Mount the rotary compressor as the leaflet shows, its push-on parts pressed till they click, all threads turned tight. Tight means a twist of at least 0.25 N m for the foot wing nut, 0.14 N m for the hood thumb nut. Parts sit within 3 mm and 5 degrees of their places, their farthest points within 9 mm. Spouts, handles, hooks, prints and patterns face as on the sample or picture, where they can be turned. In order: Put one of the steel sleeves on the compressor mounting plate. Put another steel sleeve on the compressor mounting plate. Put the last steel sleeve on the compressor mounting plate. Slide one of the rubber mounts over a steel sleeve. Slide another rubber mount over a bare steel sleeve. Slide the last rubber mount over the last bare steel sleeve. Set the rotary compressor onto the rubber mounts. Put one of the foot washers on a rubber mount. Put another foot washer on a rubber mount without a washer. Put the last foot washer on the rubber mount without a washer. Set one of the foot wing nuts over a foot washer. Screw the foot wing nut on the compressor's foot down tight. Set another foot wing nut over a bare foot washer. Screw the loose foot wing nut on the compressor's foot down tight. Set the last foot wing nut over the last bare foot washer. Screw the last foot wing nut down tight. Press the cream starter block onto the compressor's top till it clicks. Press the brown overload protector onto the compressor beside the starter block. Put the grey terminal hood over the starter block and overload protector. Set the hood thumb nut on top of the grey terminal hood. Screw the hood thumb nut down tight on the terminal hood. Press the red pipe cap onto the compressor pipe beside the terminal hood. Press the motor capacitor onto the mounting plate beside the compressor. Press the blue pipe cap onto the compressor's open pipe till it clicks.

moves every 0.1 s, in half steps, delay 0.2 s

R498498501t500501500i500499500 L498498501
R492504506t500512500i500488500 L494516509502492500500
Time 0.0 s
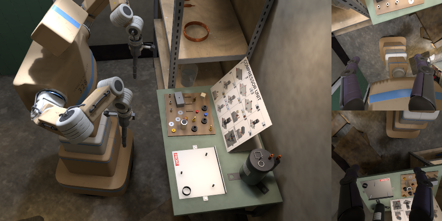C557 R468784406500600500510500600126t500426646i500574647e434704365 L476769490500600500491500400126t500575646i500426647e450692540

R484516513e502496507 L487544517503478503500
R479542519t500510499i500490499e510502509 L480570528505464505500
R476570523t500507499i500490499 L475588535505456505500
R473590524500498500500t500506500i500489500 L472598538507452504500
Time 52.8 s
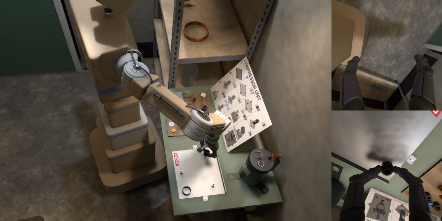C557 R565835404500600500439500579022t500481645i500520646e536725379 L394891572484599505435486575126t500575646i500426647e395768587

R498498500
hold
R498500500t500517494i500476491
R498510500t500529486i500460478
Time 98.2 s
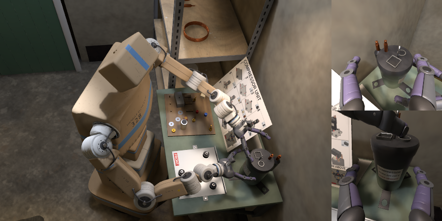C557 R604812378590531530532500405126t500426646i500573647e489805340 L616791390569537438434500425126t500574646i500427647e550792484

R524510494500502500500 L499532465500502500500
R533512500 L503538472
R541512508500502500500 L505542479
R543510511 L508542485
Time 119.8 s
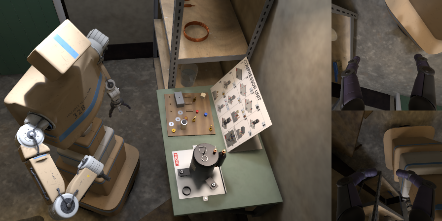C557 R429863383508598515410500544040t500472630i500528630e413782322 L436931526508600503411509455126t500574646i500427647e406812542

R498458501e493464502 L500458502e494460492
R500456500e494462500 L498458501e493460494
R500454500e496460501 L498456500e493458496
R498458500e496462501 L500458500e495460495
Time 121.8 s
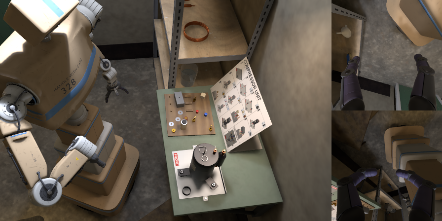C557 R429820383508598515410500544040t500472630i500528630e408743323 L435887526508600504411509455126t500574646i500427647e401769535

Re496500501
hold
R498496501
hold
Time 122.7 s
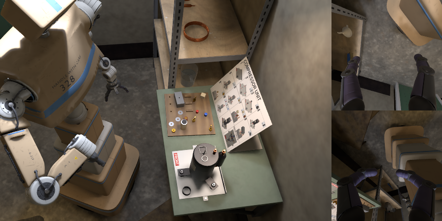C557 R431818384508598516409501542040t500472630i500528630e409742323 L435885527508600504412509453126t500574646i500427647e400767534

L502500500 B521507543
B525509552
B529511561
B532512566
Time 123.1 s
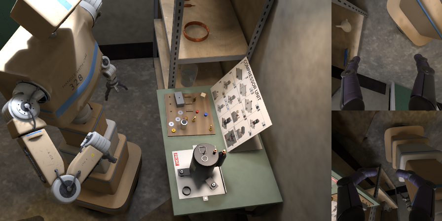C557 R450818389506598517404500529040t500472630i500528630e433742326 L434886531508600505419509442126t500574646i500427647e399767534

B535513573
B538514579
B539515581
B539515581
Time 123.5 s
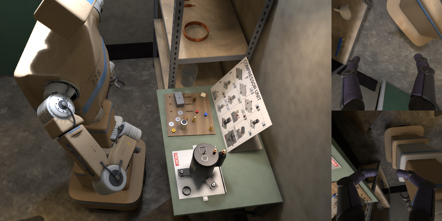C557 R473818401502598517401500511040t500472630i500528630e472742337 L431885538507600506432509428126t500574646i500427647e395767533

B538515579
B537514577
B536514575
B533513569
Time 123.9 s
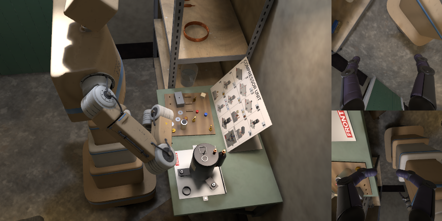C557 R499818421498598517401500487040t500472630i500528630e513742359 L426886544505600507450509414126t500574646i500427647e392767532

B529511561
B526509553
B521507544
B516506533
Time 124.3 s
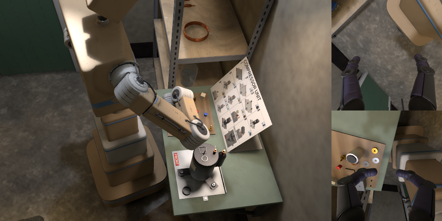C557 R516818442495599516405500469040t500472630i500528630e541742383 L421886549503600508467509406126t500574646i500427647e390767530

B511504523
B506502511
hold
hold
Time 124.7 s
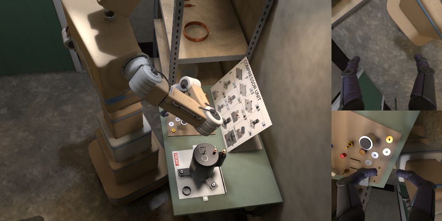C557 R521818450494599516407500462040t500472630i500528630e550742394 L418886551503600508474509404126t500574646i500427647e389767529

hold
hold
hold
hold
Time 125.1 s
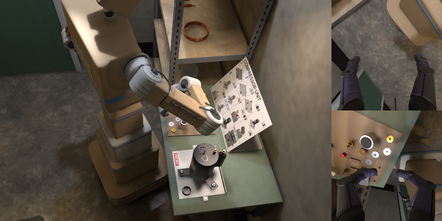C557 R521818450494598516407500462040t500472630i500528630e550742394 L418886550503600508474509404126t500574646i500427647e389767529

hold
R500526498e496506493
R504554499500502500500e485516486
R506566500
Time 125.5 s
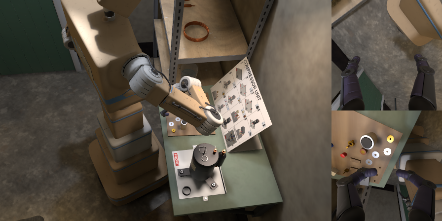C557 R521820450494598516407500462040t500472630i500528630e550742393 L419886550503600508474509404126t500574646i500427647e389767529

R504562501500502502500
R493548496
R485532492502500499500
R487516495
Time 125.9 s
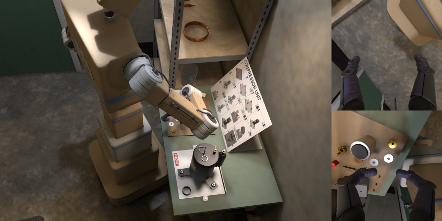C557 R521834450493599515407499463040t500472630i500528630e546747391 L419886550503600508474509404126t500574646i500427647e390767529

hold
hold
hold
Re509492504
Re521480516
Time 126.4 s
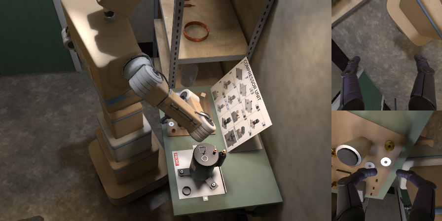C557 R520836450493598516407500463040t500472630i500528630e544748390 L418886550503600508474509404126t500574646i500427647e390767529

Re529472524
Re530468528
Re531466533
Re528466536
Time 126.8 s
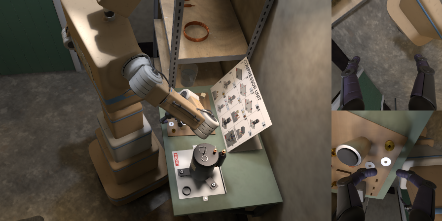C557 R520836450494598516407500463040t500472630i500528630e549743394 L419886550503600508474509404126t500574646i500427647e389767529

Re526466536
hold
hold
hold
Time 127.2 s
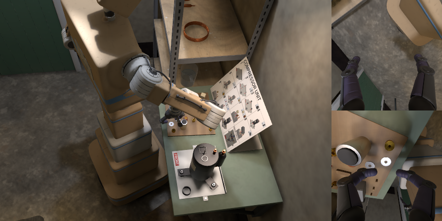C557 R520836450494598516407500463040t500472630i500528630e554737400 L418886550503600508474509404126t500574646i500427647e389767529

hold
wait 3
R500510500
R504522499
R502528499e494512509
